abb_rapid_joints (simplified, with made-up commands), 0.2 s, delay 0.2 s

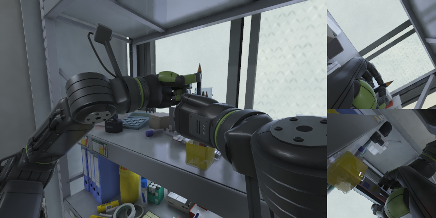R joints 144 10 -96 109 -147 41 -161, 401 188 1438, 96 26 9, -26 97 0, 32, tips 15 23 124, 24 69 125, 6 70 125, -10 43 56, -22 42 51. L joints 121 69 -59 126 66 -63 148, 401 191 1519, 57 -81 13, -82 -57 1, 0, tips 18 -35 106, 19 -53 108, 7 -44 65, -10 -42 58, -22 -41 53. Torso joints 465. Camera 95 60 1495, 78 61 -14, 62 -79 0
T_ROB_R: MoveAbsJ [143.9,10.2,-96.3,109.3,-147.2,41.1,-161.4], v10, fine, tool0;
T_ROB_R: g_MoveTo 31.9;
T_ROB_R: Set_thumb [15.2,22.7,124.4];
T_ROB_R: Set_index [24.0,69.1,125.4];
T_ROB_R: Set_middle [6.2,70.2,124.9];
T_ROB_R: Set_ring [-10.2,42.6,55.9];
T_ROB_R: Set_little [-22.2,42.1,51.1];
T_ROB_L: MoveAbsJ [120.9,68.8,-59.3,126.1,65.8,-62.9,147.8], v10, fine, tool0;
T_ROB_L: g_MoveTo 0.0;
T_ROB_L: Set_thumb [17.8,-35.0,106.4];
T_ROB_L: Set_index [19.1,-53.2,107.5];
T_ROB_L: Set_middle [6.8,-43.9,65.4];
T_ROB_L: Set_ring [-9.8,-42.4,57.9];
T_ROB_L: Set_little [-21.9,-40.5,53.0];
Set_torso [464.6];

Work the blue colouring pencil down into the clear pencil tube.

T_ROB_R: g_MoveTo 17.3;
T_ROB_R: Set_thumb [15.7,33.7,122.4];
T_ROB_R: Set_index [23.1,64.1,124.4];
T_ROB_R: Set_middle [5.9,65.3,123.2];
T_ROB_R: Set_ring [-10.3,42.9,55.9];
T_ROB_R: Set_little [-21.8,42.2,51.0];
T_ROB_L: MoveAbsJ [120.5,69.1,-59.3,126.6,65.7,-62.6,148.0], v10, fine, tool0;
T_ROB_L: Set_thumb [18.0,-38.1,104.9];
T_ROB_L: Set_index [19.3,-49.5,105.2];
T_ROB_L: Set_middle [6.7,-43.9,65.4];
T_ROB_L: Set_ring [-9.9,-42.1,58.2];
T_ROB_L: Set_little [-21.3,-40.7,53.8];
